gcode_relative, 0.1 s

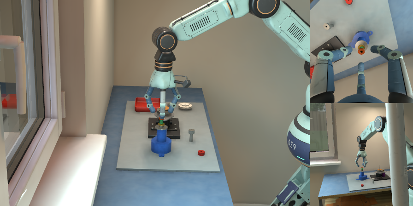R 574 -63 156, 0 0 -100, 98 18 0, 52, tips 0 -34 146, 30 17 147, -30 17 147. Base. Camera 1174 1484 781, -33 -88 -34, -94 34 3

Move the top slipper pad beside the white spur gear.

G91 G1 X0.0 Y0.0 Z0.0 A0.0 B0.0 C0.0 S53.2
M100 (thumb) 0.0 -0.9 1.0
